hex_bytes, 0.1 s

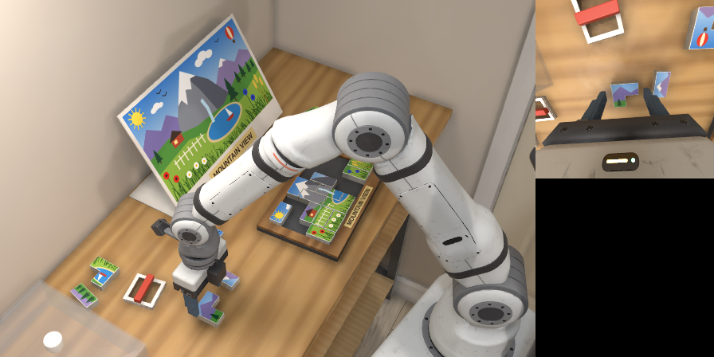R -121 1089 726, 0 100 0, 48 0 88, 67. Base. Camera 1136, 0 73 69, 100 0 0

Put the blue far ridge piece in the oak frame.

7FF80F843800800800652800800800
